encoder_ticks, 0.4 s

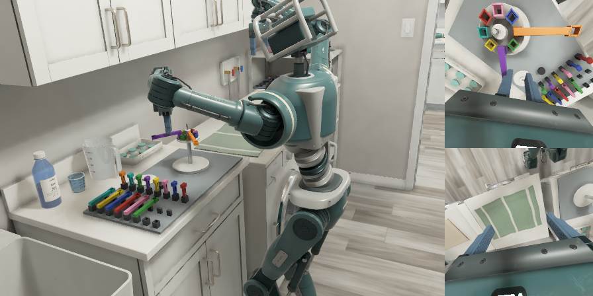R joints 164 53 -126 91 -49 116 -146, 346 -331 418, 0 0 -100, 0 100 0, 110. L joints 119 38 -111 94 113 -87 87, 478 179 197, 0 0 -100, -59 81 0, 26. Torso joints 421. Base. Camera -471 1254 680, 51 -77 -37, -85 -53 -6
3910,2649,609,3086,1490,3365,387,110,3404,2476,789,3117,3332,1061,3043,26,421,0,0,2048

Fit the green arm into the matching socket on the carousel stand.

3910,2648,609,3086,1490,3365,387,110,3421,2695,806,3227,3271,992,2499,26,420,0,0,2048
